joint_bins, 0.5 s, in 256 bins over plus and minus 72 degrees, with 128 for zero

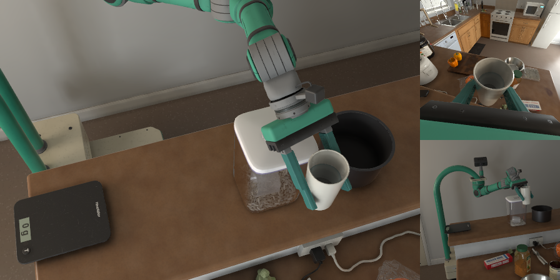R joints 48 106 73 54 111 67 -23, 310 -895 270, 19 -76 -62, -98 -18 -8, 67. Camera -9 -1183 1011, 16 53 -83, 96 -30 0

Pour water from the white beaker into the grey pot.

113 126 127 130 125 125 150 113
